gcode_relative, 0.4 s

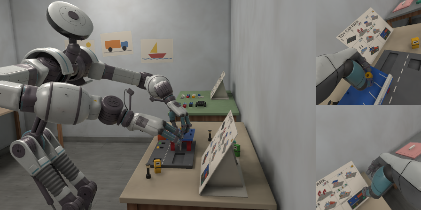R 706 -465 252, 57 57 -59, 71 -70 0, 49, tips 21 23 153, 30 93 154, 6 93 154. L 682 37 123, 4 -2 -100, -83 55 -5, 21, tips 22 -37 153, 30 -79 155, 6 -77 154. Base. Camera 849 -1588 601, -17 97 -20, 99 16 -4

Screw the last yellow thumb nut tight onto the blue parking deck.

T1 G91 G1 X0.0 Y0.0 Z0.0 A0.0 B0.0 C0.0 S49.4
T2 G91 G1 X15.3 Y1.9 Z-0.4 A-0.2 B-0.3 C0.0 S24.8
T2 M100 (thumb) 0.0 5.0 0.5
T2 M100 (index) -0.5 -4.9 0.6
T2 M100 (middle) -0.1 -3.8 0.4
